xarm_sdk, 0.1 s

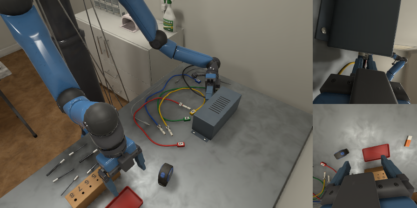R 618 -316 989, 22 -4 -98, -7 -100 2, 94. L 589 236 852, 41 -88 -24, -2 -27 96, 17. Base. Camera 868 -449 1553, -47 52 -71, 77 63 -5
right.set_servo_cartesian([618.0, -315.9, 988.6, 178.6, -12.6, -3.9])
right.set_gripper_position(850)
left.set_servo_cartesian([589.3, 236.1, 852.1, 104.2, -7.5, 23.2])
left.set_gripper_position(155)
base.move(0.0, 0.0, 0.0)

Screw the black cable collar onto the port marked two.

right.set_servo_cartesian([618.2, -315.9, 988.5, 178.6, -12.6, -3.9])
left.set_servo_cartesian([589.3, 235.8, 852.0, 106.5, -8.4, 22.9])
left.set_gripper_position(119)
